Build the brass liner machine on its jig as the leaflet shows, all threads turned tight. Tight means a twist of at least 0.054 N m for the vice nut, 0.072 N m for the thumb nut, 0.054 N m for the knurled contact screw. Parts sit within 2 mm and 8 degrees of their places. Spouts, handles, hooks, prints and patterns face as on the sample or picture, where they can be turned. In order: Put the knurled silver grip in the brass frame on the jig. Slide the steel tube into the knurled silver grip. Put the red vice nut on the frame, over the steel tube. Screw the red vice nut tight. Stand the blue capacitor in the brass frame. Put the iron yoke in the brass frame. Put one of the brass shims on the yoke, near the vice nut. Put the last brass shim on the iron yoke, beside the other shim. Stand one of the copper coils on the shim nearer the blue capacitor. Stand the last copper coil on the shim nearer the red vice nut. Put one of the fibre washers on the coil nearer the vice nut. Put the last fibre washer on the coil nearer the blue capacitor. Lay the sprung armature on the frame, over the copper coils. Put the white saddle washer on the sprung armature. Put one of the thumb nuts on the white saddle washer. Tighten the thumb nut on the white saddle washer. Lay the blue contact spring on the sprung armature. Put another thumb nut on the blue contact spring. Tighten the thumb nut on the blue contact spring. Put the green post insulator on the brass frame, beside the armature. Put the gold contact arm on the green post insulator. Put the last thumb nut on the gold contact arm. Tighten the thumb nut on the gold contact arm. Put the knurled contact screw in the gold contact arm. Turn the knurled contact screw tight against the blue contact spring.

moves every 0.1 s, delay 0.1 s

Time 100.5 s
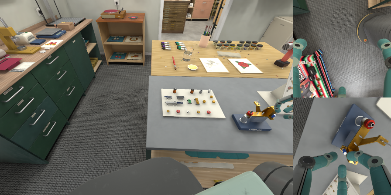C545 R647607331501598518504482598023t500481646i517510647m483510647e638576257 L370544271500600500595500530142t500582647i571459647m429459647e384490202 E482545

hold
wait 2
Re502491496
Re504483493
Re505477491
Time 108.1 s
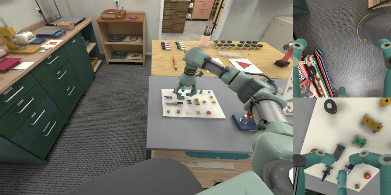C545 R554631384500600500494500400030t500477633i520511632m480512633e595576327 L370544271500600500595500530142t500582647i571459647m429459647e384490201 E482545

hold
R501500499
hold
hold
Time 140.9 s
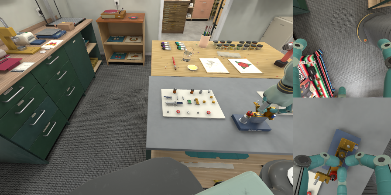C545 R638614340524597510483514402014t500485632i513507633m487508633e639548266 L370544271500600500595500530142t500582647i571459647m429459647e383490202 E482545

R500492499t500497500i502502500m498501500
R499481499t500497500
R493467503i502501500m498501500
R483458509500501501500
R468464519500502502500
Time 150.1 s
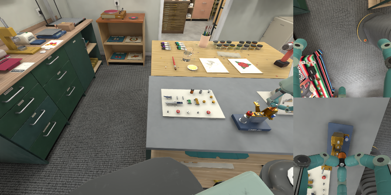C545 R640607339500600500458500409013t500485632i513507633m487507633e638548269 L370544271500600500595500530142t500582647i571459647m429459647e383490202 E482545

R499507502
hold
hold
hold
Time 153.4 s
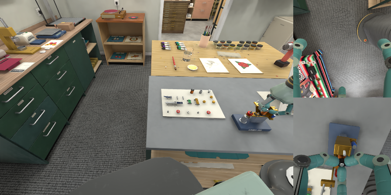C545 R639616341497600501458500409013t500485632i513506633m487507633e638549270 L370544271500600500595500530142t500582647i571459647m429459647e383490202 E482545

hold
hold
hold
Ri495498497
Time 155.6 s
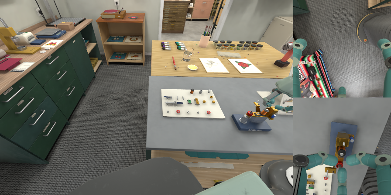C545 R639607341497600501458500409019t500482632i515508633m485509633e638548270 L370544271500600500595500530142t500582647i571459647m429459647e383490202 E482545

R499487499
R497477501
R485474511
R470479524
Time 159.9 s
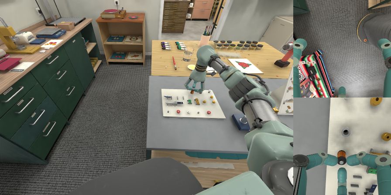C545 R574634398500600500458500409020t500482632i515509633m485509633e590577329 L370544270500600500595500530142t500582647i571459647m429459647e384490201 E482545

hold
R500499498
hold
hold
Rt500505501i496497500m505497500
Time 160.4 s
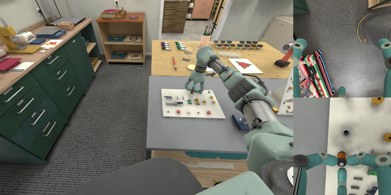C545 R574635398500600500458500409020t500482632i515509633m485509633e590578329 L370544270500600500595500530142t500582647i571459647m429459647e384490201 E482545

hold
Rt500505500i496497500
Rt500500499i499500499m501499499
Rt500502498i496498497m504497497
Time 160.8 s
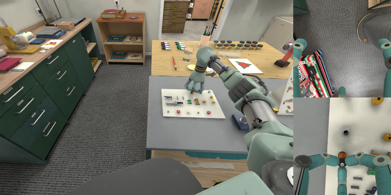C545 R574635398500600500458500409013t500486634i513507634m487507634e590578329 L370544270500600500595500530142t500582647i571459647m429459647e384490201 E482545

Rt500503497i495497496m506497496
Rt500504497i494496496m506497496
Rt500505497m507497496
Ri493496495m507497495
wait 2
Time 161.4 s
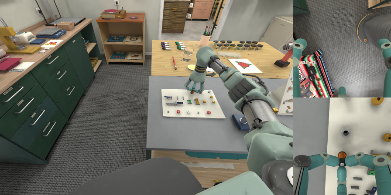C545 R575635398500600500458500409013t500485633i513508633m488507633e590578329 L370544271500600500595500530142t500582647i571459647m429459647e384490201 E482545

R500488499
R502476497
R508464486
R517461472500501500500
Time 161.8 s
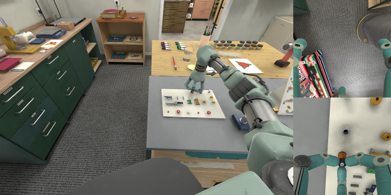C545 R575631398500600500458500409013t500485633i513508633m488507633e592575328 L370544270500600500595500530142t500582647i571459647m429459647e384490201 E482545

R526465458
R531471450
R533475446499501500500
R533477445499502501500
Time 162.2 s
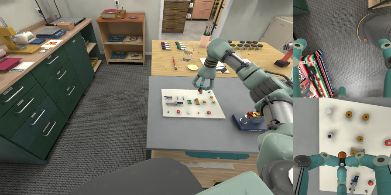C545 R582620387500600501458501409013t500485633i513508633m488507633e606571320 L370544270500600500595500530142t500582647i571459647m429459647e384490201 E482545

R533477445i494495495
R534478446499502501500
R535478447
R539480449499502500500
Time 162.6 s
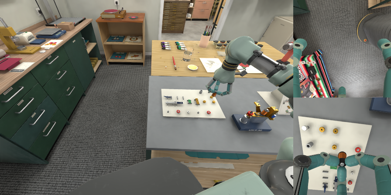C545 R593613368500600501456501410013t500485633i513508633m488507633e622565305 L370544271500600500595500530142t500582647i571459647m429459647e384490201 E482545

R544482453
R549485457500502500500
R552487460
R553488461500502500500i494494495m507498496
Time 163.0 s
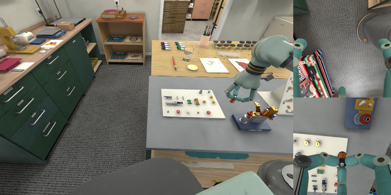C545 R607607352500600500454500411013t500485633i513507633m488507633e633555287 L370544271500600500595500530142t500582647i571459647m429459647e384490202 E482545

R554488462
R552491465e509480460
R542501480500501500500e505492476
R530513497
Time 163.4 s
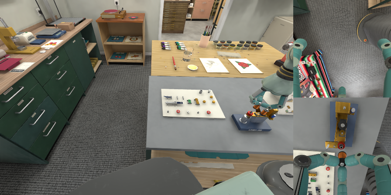C545 R626604339500600500453500412013t500485633i513507633m488507633e638546270 L370544271500600500595500530142t500582647i571459647m429459647e384490202 E482545

R516519510
R508517513
R501509509
R500503503
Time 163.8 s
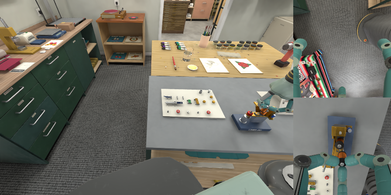C545 R634609341499600500452500412013t500485633i513507633m488507633e638547270 L370544271500600500595500530142t500582647i571459647m429459647e383490202 E482545

hold
hold
hold
hold
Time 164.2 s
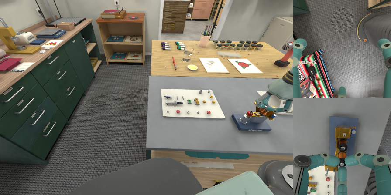C545 R634610341500600500452500412013t500485633i513507633m488507633e638548271 L370544271500600500595500530142t500582647i571459647m429459647e384490202 E482545

R499501499
R499503499
R498505498
R499505498
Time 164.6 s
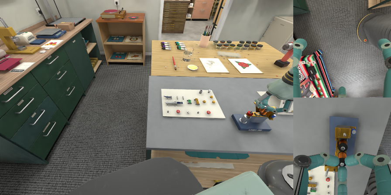C545 R634611341500600500452500412013t500485633i513507633m488507633e638548270 L370544271500600500595500530142t500582647i571459647m429459647e383490202 E482545

R499505498
R499505498i493496495m506496496
R499506498
R499506499
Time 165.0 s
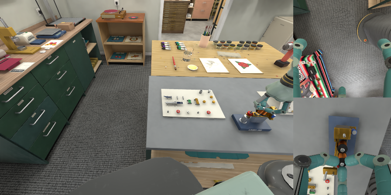C545 R633613341500600500452500412013t500485633i513507633m488507633e638548271 L370544271500600500595500530142t500582647i571459647m429459647e383490202 E482545

R500506499500501500500
hold
hold
hold
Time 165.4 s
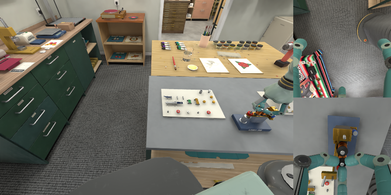C545 R633616341500600500451500413013t500485633i513507633m488507633e638548271 L370544271500600500595500530142t500582647i571459647m429459647e383490202 E482545

Rt500504497i494497496m505497497
Rt500502499i498499499m502499499
Rt500499500i501500500m499500500
Rt500498500i502501500m498501500
Rt500497500i503502500m497502500
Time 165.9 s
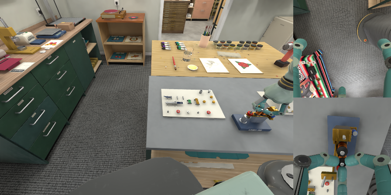C545 R633616341500600500451500413014t500485633i514507633m487507633e638548271 L370544271500600500595500530142t500582647i571459647m429459647e384490202 E482545

Ri502501500
Ri501501500
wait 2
R499494499
R499488498
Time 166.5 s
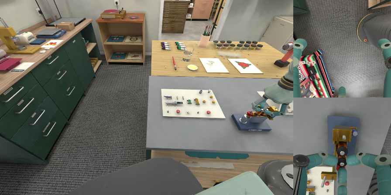C545 R633615341500600500451500413019t500482633i515508633m485509633e638548271 L370544271500600500595500530142t500582647i571459647m429459647e384490202 E482545

R499481499
R499478498
R499480499
R500484499
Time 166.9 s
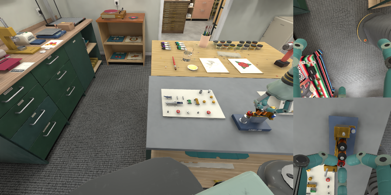C545 R633610341500600500451500413019t500482633i515508633m485509633e638547270 L370544271500600500595500530142t500582647i571459647m429459647e383490202 E482545

R500490499
hold
hold
hold
R496489499
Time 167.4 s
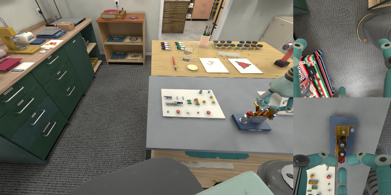C545 R633607341500600500451500413019t500482633i515508633m485509633e638547270 L370544271500600500595500530142t500582647i571459647m429459647e383490202 E482545

R489482500500499500500
R470485504500498500500
R451497508
R435507512500497500500
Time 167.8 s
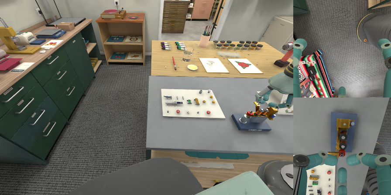C545 R628603342500600500452500412019t500482633i515508633m485509633e638547271 L370544271500600500595500530142t500582647i571459647m429459647e383490202 E482545

R431510512500497500500
R429511512500496500500
R430511512500497500500
R430513512500497500500
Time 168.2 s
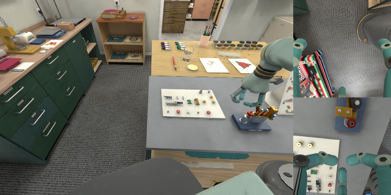C545 R601607347500600500456500410019t500482633i515508633m485509633e634554285 L370544271500600500595500530142t500582647i571459647m429459647e384490202 E482545

R432515511500497500500e476526546
R432519511500497500500e473525545
R434523511500497500500e469524545
R434526511500497501500
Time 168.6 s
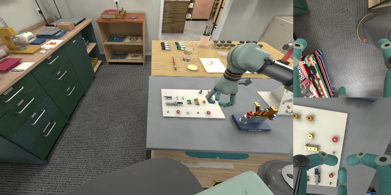C545 R578614352501600500459500409019t500482633i515508633m485509633e625564301 L370544271500600500595500530142t500582647i571459647m429459647e384490202 E482545

R435526511500497501500
R435526511501497501500
R437526511501497500500
R446527509501497500500
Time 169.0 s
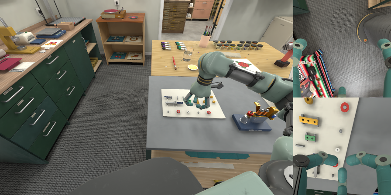C545 R555624356500600500463500407019t500482633i515508633m485509633e612572315 L370544271500600500595500530142t500582647i571459647m429459647e384490201 E482545

R458527506
R475525503
R489521500
R498513499
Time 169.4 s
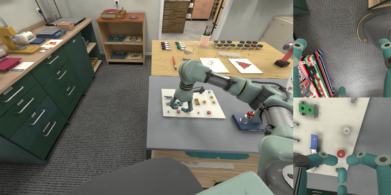C545 R544633358501600500464500407019t500482633i515508633m485509633e603579320 L370544271500600500595500530142t500582647i571459647m429459647e384490201 E482545

hold
R501500500500499500500
R501499500
hold
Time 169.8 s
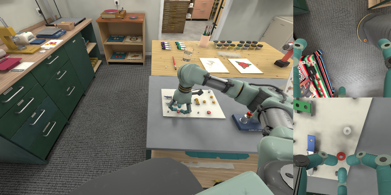C545 R544635358500600500465500406019t500482633i515508633m485509633e603580320 L370544271500600500595500530142t500582647i571459647m429459647e384490201 E482545

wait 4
R501499499
hold
hold
R501500499
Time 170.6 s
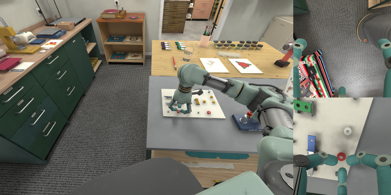C545 R544635358500600500465500406019t500482633i515508633m485509633e603580320 L370544271500600500595500530142t500582647i571459647m429459647e384490201 E482545

R501502500
R501504500500501501500
R501506500
R501506499
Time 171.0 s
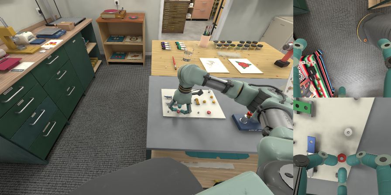C545 R544636359500600500465500406019t500482633i515508633m485509633e603581320 L370544271500600500595500530142t500582647i571459647m429459647e384490201 E482545

R501506499
R500505499
R500506499
R500505499
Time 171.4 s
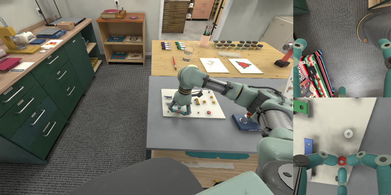C545 R545638358500600500464500407019t500482633i515508633m485509633e603582319 L370544271500600500595500530142t500582647i571459647m429459647e384490201 E482545

hold
hold
hold
Rt500504500i497499500m503498500
Rt500506500i495498500m505497500
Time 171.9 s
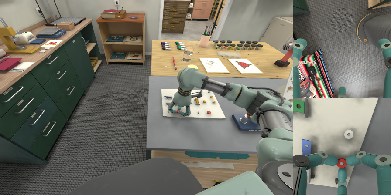C545 R545640358500600500464500407019t500482633i515508633m485509633e603583319 L370544271500600500595500530142t500582647i571459647m429459647e384490201 E482545

hold
Rt500501499i499499499m501499499
Rt500502497i497497496m504497496
Rt500503496i495496495m505496495
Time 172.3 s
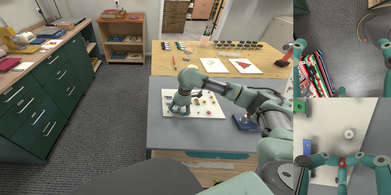C545 R545639359500600500464500407014t500485633i513508633m487508634e603583319 L370544271500600500595500530142t500582647i571459647m429459647e384490201 E482545

Ri496497497m504497497
Rt500504498
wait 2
R501488499
R503476499
R516463496
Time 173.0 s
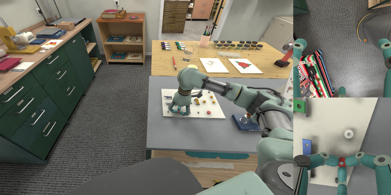C545 R545638358500600500464500407014t500485633i513507632m488507633e604581319 L370544271500600500595500530142t500582647i571459647m429459647e384490201 E482545

R531459492
R547462487
R555467485
R560471484
